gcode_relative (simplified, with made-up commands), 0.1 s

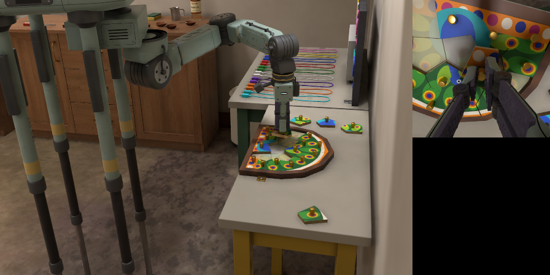R 626 -50 73, 1 1 -100, 5 100 1, 10. Base. Camera 447 -1404 707, -4 90 -44, 100 2 -5

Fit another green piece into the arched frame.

G91 G1 X-15.9 Y-18.2 Z0.0 A0.0 B0.1 C-0.8 S0.0
